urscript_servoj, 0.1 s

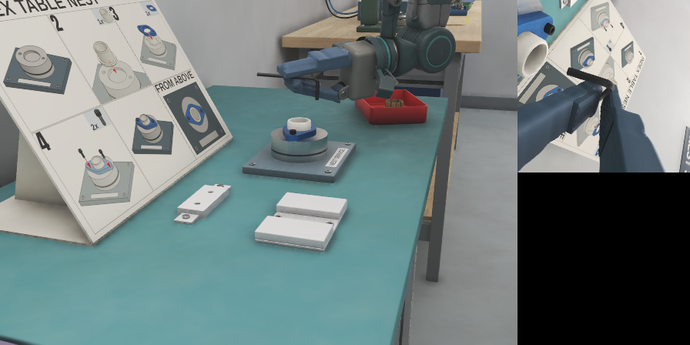R joints 5 64 112 -72 -84 81, 576 188 137, 39 92 -8, -17 16 97, 4. Torso joints 315. Camera 19 829 297, 65 -67 -35, -72 -69 -2
servoj([0.0872, 1.1235, 1.9520, -1.2571, -1.4663, 1.4066])
rq_move(243)
set_torso([0.315])

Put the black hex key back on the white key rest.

servoj([0.0419, 1.0830, 1.9714, -1.3928, -1.3669, 1.1694])
rq_move(255)
